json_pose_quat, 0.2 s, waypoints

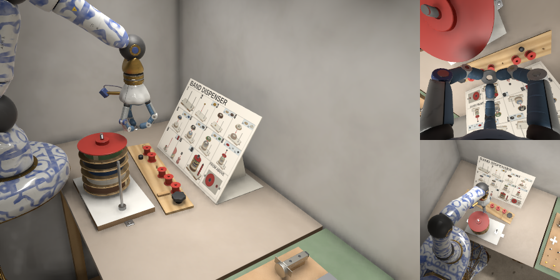R 427 -79 189, -2 -2 -100, 86 52 -3, 25, tips 0 -22 132, 18 10 132, -16 10 132. Base. Camera 64 -1043 676, 49 74 -46, 84 -54 4
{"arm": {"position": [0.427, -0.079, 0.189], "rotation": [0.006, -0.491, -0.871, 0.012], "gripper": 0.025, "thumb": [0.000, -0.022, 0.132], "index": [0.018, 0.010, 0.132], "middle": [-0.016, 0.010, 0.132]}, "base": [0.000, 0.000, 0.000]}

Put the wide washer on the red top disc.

{"arm": {"position": [0.377, -0.083, 0.209], "rotation": [0.014, -0.502, -0.864, 0.014], "gripper": 0.010, "thumb": [0.000, -0.019, 0.131], "index": [0.013, 0.008, 0.130], "middle": [-0.012, 0.007, 0.130]}}
